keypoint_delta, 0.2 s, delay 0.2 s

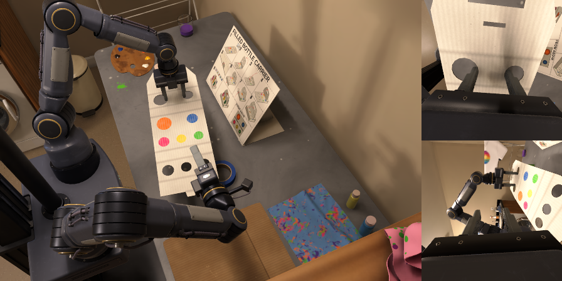R -102 846 587, -37 0 93, 11 99 5, 45. L -205 981 951, -1 100 1, 98 1 18, 56. Base. Camera 1250, -6 80 60, 100 8 0

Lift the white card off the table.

L546462456491501471511501525 B500500500
